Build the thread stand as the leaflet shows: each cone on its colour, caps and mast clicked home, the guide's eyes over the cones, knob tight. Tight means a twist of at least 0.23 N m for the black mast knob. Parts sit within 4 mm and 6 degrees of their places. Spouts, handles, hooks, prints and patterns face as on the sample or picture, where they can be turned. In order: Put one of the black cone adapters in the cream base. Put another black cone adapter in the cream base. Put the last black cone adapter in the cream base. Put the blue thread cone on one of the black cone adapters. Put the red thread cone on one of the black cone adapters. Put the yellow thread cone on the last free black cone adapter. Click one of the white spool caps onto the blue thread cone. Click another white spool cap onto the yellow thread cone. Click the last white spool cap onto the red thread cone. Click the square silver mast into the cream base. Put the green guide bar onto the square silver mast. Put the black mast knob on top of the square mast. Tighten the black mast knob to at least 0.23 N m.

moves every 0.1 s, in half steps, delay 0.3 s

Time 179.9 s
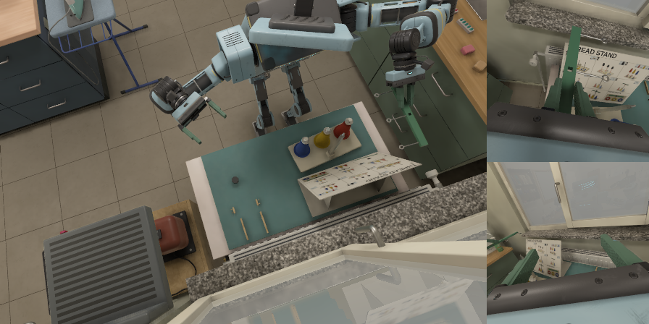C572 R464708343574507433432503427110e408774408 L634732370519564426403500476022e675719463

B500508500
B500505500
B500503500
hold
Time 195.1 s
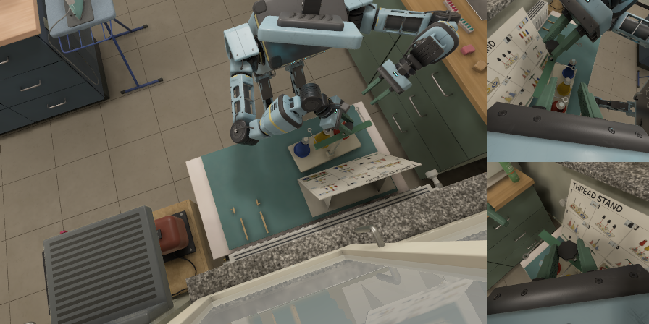C572 R584741355573564477470500404032e487757361 L599731378433564463452500588038e679730452

R500510500
R500512500
R500512500
R500510500
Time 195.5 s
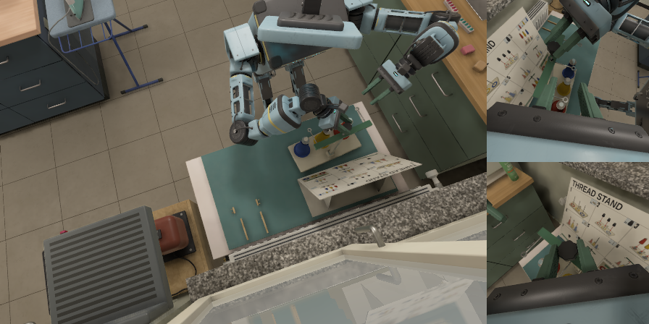C572 R583743355573564476470498405032e485758361 L599731378433564463452500588038e679730452

R500512500
R500512500
R500510500
R500510500
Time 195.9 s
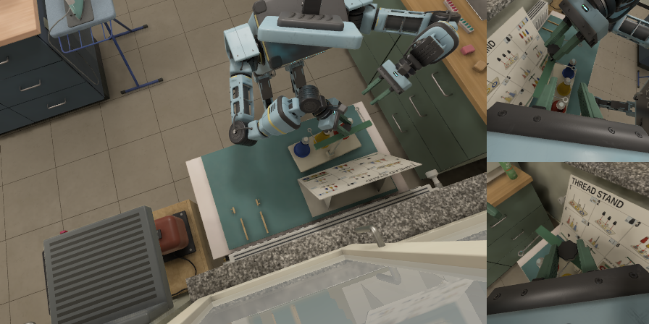C572 R583745355573564476470498405032e485760361 L599731378433564463452500588038e679730452

R499512498
R499512498
R500512500
R500518500
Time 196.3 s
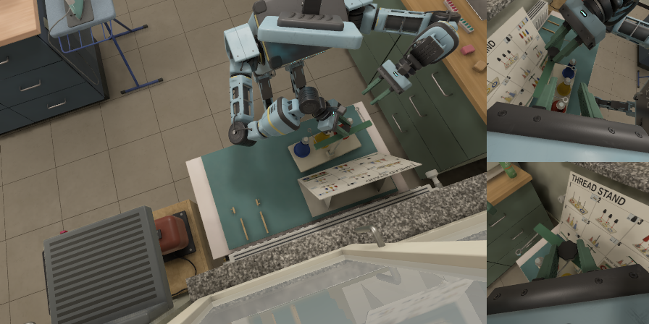C572 R583748355573564476470498404032e484761362 L599731378433564463452500588038e679730452

R499500498500500500500
R501500497503500503500
R502502499
hold
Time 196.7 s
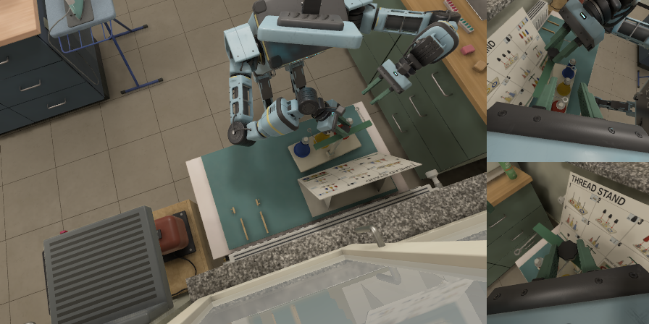C572 R583748355574562475470498405032e483763362 L599731378433564463452500588038e679730452

hold
hold
R500492500
R498484501
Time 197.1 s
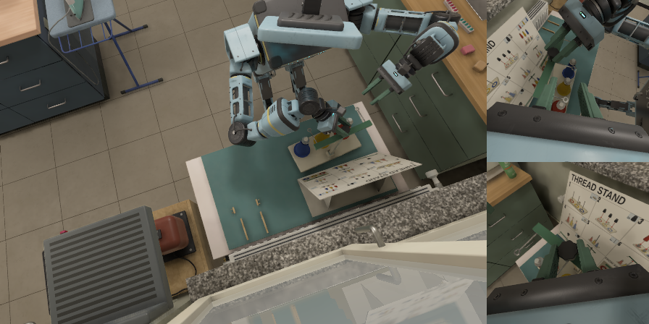C572 R583748355573564476470498405032e484762362 L599731378433564463452500588038e679730452

R500484500
hold
hold
hold
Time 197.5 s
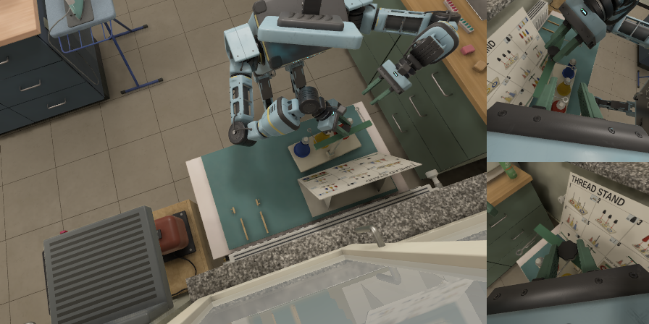C572 R583747355573564476470498405032e484761361 L599731378433564463452500588038e679730452

R501508496501500502500
R501514491
R499510492
hold
R500500500
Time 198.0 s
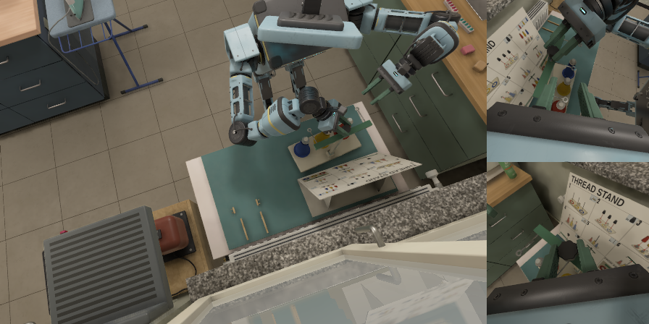C572 R584748354573565476470499405032e484761361 L599731378433564463452500588038e679730452

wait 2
R500502500502500499500
R500506500
R500508500
R500508500
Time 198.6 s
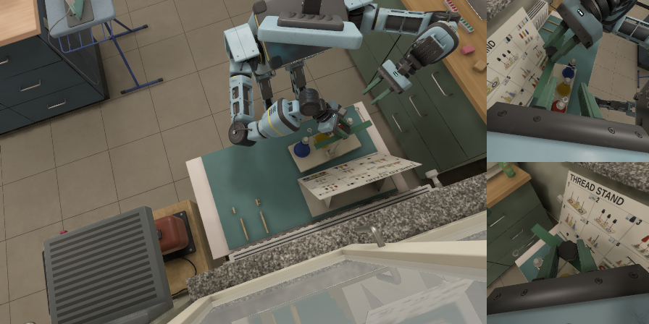C572 R584748353573565476470499405032e484761361 L599731378433564463452500588038e679730452

R500508500
R500508500
R500508500
R500508500
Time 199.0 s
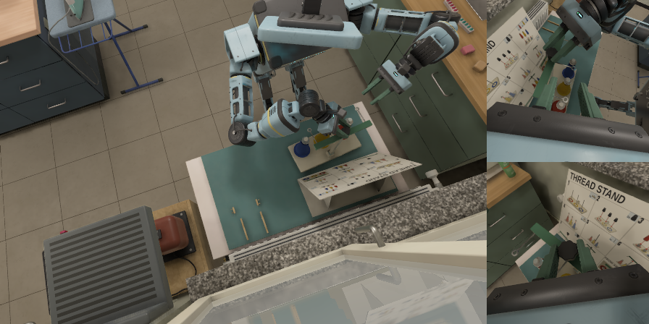C572 R584750353573564477470499405032e484762362 L599731378433564463452500588038e679730452

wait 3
R499508498
R498506501
R501506502
hold
R502506499
hold
R501508497
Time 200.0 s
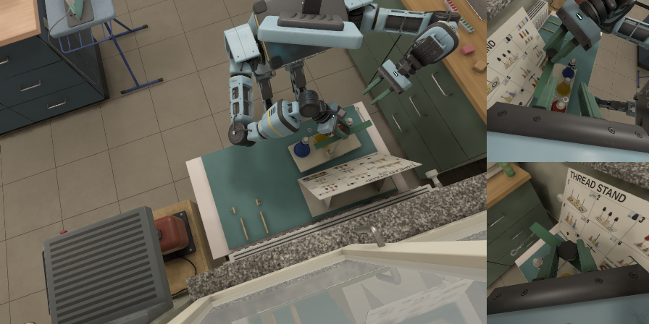C572 R584750354573564477470499405032e484763362 L599731378433564463452500588038e679730452

hold
R499506498
R499508496
hold
R497506499
R496508499
hold
R496506501
hold
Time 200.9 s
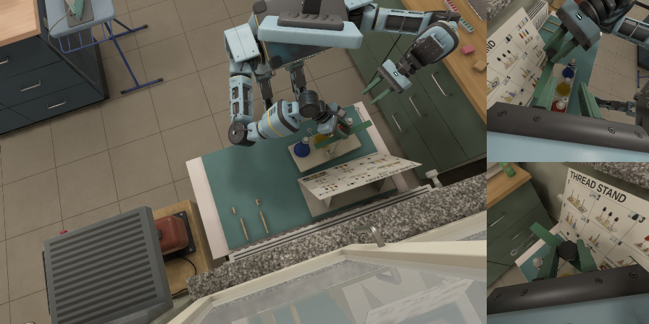C572 R584750353573564477470500404032e484763362 L599731378433564463452500587038e679730453

R497506503
R498506505
hold
R499506504
R502506506
hold
R503506503
hold
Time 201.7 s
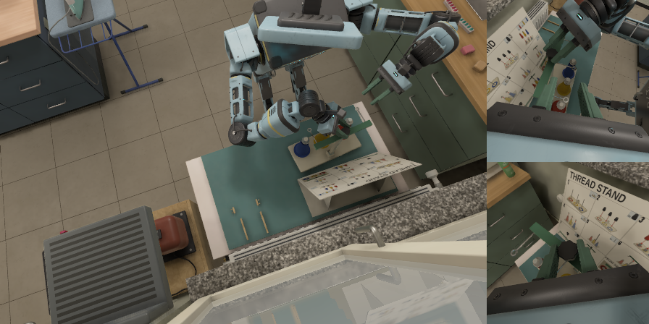C572 R584750354573564476470499405032e484763362 L599731378433564463452500588038e679730452

R505506502
R504506501
R506506498
R504508499
R503508497
R504508494
R502508493
